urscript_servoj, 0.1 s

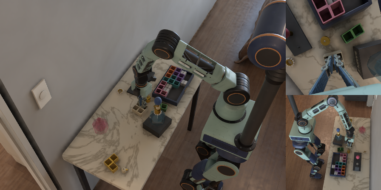R joints -17 53 -23 107 42 28 65, 492 -8 35, 0 0 -100, -98 18 0, 6. Torso joints 407. Base. Camera -28 911 1395, 31 -56 -77, -88 -47 -2
servoj([-0.3020, 0.9272, -0.3982, 1.8754, 0.7265, 0.4933, 1.1413])
rq_move(245)
set_torso([0.407])
set_base([0.000, 0.000, 0.0000])

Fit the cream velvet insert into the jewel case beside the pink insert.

servoj([-0.3457, 0.8473, -0.4550, 1.8999, 0.6830, 0.5575, 1.1793])
rq_move(255)
